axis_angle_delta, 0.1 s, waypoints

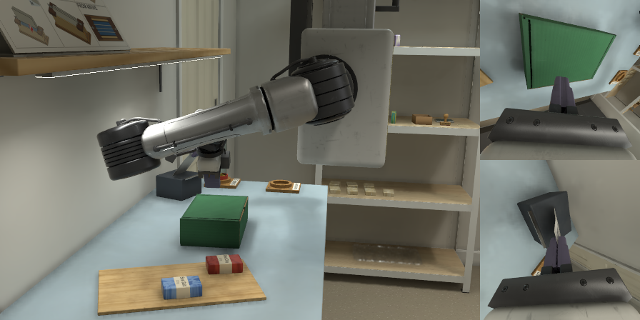R 483 -502 160, 67 -23 -71, 67 -23 70, 0. L 326 -99 165, 4 -42 -91, 8 -90 42, 0. Base. Camera -11 1271 524, 19 -96 -21, -98 -19 2

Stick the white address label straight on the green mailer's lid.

right position: -0.9 0.9 2.2; rotation: 0.48 -0.87 -0.10 0.3; gripper: 0.0
left position: 0.0 0.0 0.0; gripper: 0.1
base: 0.0 0.0 0.0
